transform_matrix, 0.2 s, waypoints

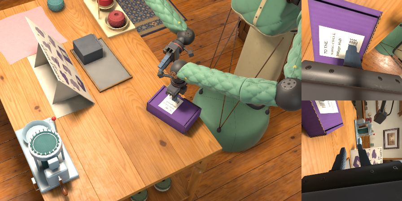R 642 -72 137, 93 27 -26, 25 8 97, 30. L 667 72 76, 0 0 -100, -96 -28 0, 0. Base. Camera 1531 851 1641, -40 -43 -81, -79 61 6
right matrix: -0.279 0.251 0.927 0.642 0.960 0.076 0.268 -0.072 -0.003 0.965 -0.262 0.137; gripper: 0.030
left matrix: 0.276 -0.961 -0.002 0.667 -0.961 -0.276 -0.003 0.072 0.003 0.003 -1.000 0.076; gripper: 0.000
base: 0.000 0.000 0.000

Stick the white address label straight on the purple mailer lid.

right matrix: -0.279 0.253 0.927 0.642 0.960 0.077 0.268 -0.072 -0.003 0.964 -0.264 0.137
left matrix: 0.276 -0.961 -0.003 0.666 -0.961 -0.276 -0.004 0.079 0.003 0.004 -1.000 0.102; gripper: 0.013
base: 0.000 0.000 0.001
